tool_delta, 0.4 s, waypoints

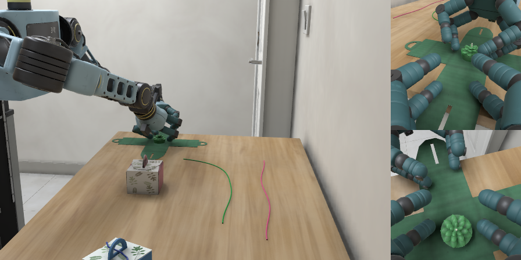R -92 367 1245, 27 67 70, 93 0 -36, 44, tips 19 -31 116, 19 29 115, -19 31 115, -19 -31 115. L -93 360 1303, 24 21 -95, -97 0 -24, 32, tips 19 24 131, 19 -24 131, -19 -24 131, -19 24 131. Base. Camera 1237, 0 27 96, 100 -1 0

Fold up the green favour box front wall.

R514500487500500500503t500499500i500502501m500502501r500498501 L498500501500500500499i500500500m500498500r500499500 B500500500
